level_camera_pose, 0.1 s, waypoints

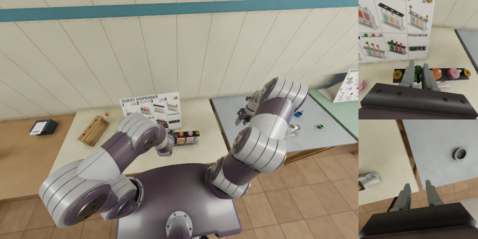R 391 640 413, -1 100 0, 100 1 3, 38. L -51 688 379, 7 62 78, 100 0 -9, 22. Base. Camera 1708, 0 82 57, 100 0 0
R598660353499600500600501503038 L487672345507562578600500491022 B500500500

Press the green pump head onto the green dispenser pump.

R598660353499600500600501504038 L487674344506563578600500492000 B500499500
